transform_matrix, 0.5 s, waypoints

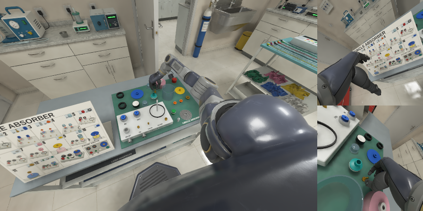R 612 -306 50, 0 0 -100, 31 95 0, 6, tips 15 32 124, 16 62 125, 6 44 74, -10 40 66, -21 39 59. L 319 370 309, 0 0 -100, -100 0 0, 96, tips 15 12 123, 21 -106 124, 4 -106 125, -13 -107 122, -28 -104 102. Base. Head -30 54. Camera 97 -37 630, 51 -30 -81, -50 -86 0
right matrix: -0.950 0.313 0.000 0.612 0.313 0.950 0.001 -0.306 0.000 0.001 -1.000 0.050; gripper: 0.006; thumb: 0.015 0.032 0.124; index: 0.016 0.062 0.125; middle: 0.006 0.044 0.074; ring: -0.010 0.040 0.066; little: -0.021 0.039 0.059
left matrix: 0.000 -1.000 -0.003 0.319 -1.000 0.000 -0.002 0.370 0.002 0.003 -1.000 0.309; gripper: 0.096; thumb: 0.015 0.012 0.123; index: 0.021 -0.106 0.124; middle: 0.004 -0.106 0.125; ring: -0.013 -0.107 0.122; little: -0.028 -0.104 0.102
base: 0.000 0.000 0.000
head: -0.528 0.941

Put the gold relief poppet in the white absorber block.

right matrix: -0.950 0.313 0.001 0.612 0.313 0.950 0.001 -0.306 -0.001 0.001 -1.000 0.044; gripper: 0.000; thumb: 0.015 0.038 0.124; index: 0.017 0.053 0.126; ring: -0.010 0.040 0.065; little: -0.022 0.040 0.059
left matrix: 0.000 -1.000 -0.002 0.319 -1.000 0.000 -0.002 0.370 0.002 0.002 -1.000 0.309
